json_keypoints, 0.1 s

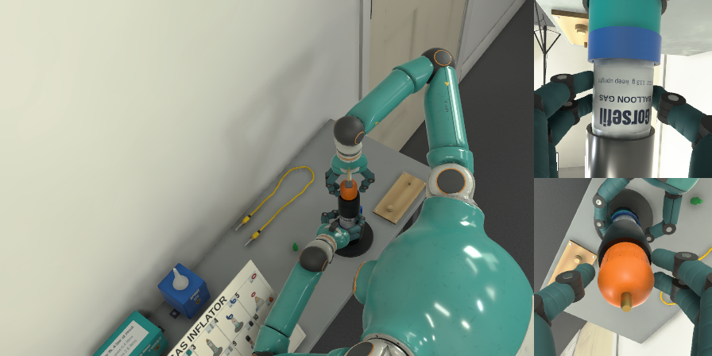R 319 -236 248, 0 -1 -100, 90 44 0, 49, tips 0 -34 146, 12 32 147, -12 33 146. L 322 -233 114, 0 -91 -41, 100 0 0, 41, tips 0 29 145, 12 -29 146, -12 -28 146. Base. Camera -88 671 1637, 36 -49 -80, -88 -47 -11
{"right": {"points": [318.8, -235.6, 368.0, 287.9, -251.6, 248.0, 350.0, -221.3, 247.9], "thumb": [0.0, -33.7, 145.9], "index": [11.5, 32.1, 146.6], "middle": [-11.5, 32.8, 146.5]}, "left": {"points": [322.3, -123.3, 163.8, 352.4, -232.8, 114.5, 291.7, -232.6, 114.3], "thumb": [0.0, 28.9, 145.2], "index": [11.5, -29.5, 146.1], "middle": [-11.5, -28.4, 146.1]}, "base": [0.0, 0.0, 0.000]}

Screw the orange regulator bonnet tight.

{"right": {"points": [319.0, -235.6, 368.0, 290.0, -250.6, 248.1, 348.2, -222.3, 247.9], "thumb": [0.0, -29.7, 145.9], "index": [11.5, 29.1, 146.6], "middle": [-11.5, 29.8, 146.5]}, "left": {"points": [322.1, -123.4, 164.0, 344.8, -233.0, 114.8, 298.6, -232.8, 114.6], "thumb": [0.0, -2.3, 133.0], "index": [11.5, -3.0, 137.3], "middle": [-11.5, -1.7, 136.4]}, "base": [-0.1, -0.2, 0.000]}
